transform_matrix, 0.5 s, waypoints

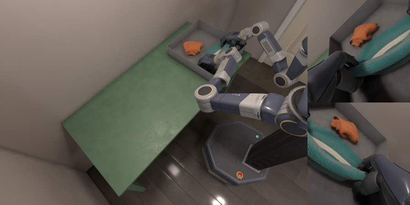R 448 -336 845, 8 -1 -100, 99 -9 8, 15, tips 16 39 121, 21 68 125, 4 70 124, -12 67 121, -28 69 109. L 480 -126 845, 7 -1 -100, -97 22 -7, 15, tips 16 -39 121, 21 -68 124, 4 -70 124, -13 -67 121, -28 -69 109. Base. Camera 279 608 1707, 34 -35 -87, -81 -58 -8
right matrix: 0.089 0.993 0.075 0.448 0.996 -0.089 -0.005 -0.336 0.001 0.076 -0.997 0.845; gripper: 0.015; thumb: 0.016 0.039 0.121; index: 0.021 0.068 0.125; middle: 0.004 0.070 0.124; ring: -0.012 0.067 0.121; little: -0.028 0.069 0.109
left matrix: -0.225 -0.972 0.069 0.480 -0.974 0.225 -0.014 -0.126 -0.002 -0.070 -0.998 0.845; gripper: 0.015; thumb: 0.016 -0.039 0.121; index: 0.021 -0.068 0.124; middle: 0.004 -0.070 0.124; ring: -0.013 -0.067 0.121; little: -0.028 -0.069 0.109
base: 0.000 0.000 0.000

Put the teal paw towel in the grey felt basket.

right matrix: 0.091 0.993 0.069 0.445 0.996 -0.091 -0.006 -0.336 0.000 0.069 -0.998 0.843; gripper: 0.023; thumb: 0.015 0.031 0.124; index: 0.021 0.067 0.125; middle: 0.004 0.068 0.124; ring: -0.012 0.064 0.121; little: -0.028 0.066 0.109
left matrix: -0.225 -0.972 0.065 0.477 -0.974 0.225 -0.013 -0.126 -0.002 -0.066 -0.998 0.843; gripper: 0.022; thumb: 0.015 -0.030 0.124; index: 0.021 -0.067 0.125; middle: 0.004 -0.068 0.125; ring: -0.013 -0.063 0.121; little: -0.028 -0.066 0.109
